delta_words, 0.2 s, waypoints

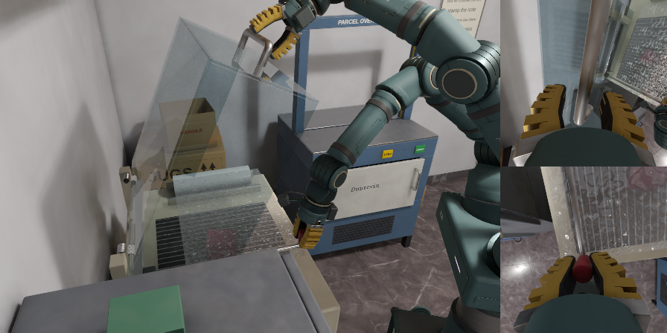R 127 619 716, -25 97 -7, -25 0 97, 18. L 30 153 840, -79 58 -22, 56 82 15, 49. Camera 1642, -1 49 87, 100 1 0

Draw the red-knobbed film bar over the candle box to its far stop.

R right 6 down 1 near 24 ccw 1 close 11 L left 7 down 4 near 2 tipaway 0 close 1
